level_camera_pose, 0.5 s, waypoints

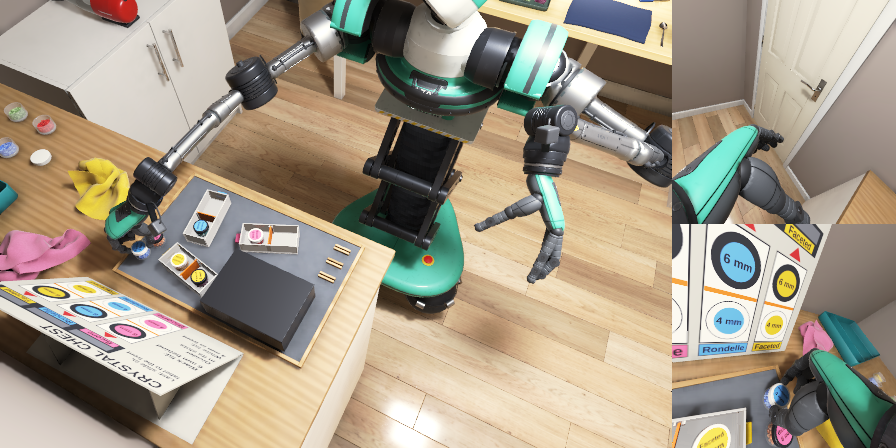R -448 909 505, -1 100 0, -94 -1 -33, 18, tips 15 23 124, 15 69 126, 6 44 70, -10 40 62, -21 39 55. L 288 682 371, -63 65 -42, -66 -17 73, 96, tips 15 12 123, 21 -106 124, 4 -106 125, -13 -107 122, -28 -104 102. Base. Camera 976, 0 85 53, 100 0 0
R388727376499600500406499467018t500500500i500500500m500500500r500500500l500500500 L572671343437565458434483573096t500500500i500500500m500500500r500500500l500500500 B500500500

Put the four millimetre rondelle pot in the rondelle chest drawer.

R405718392500600501411500454004t501507499i501492498m500500496r500501496l500501497 L572670343
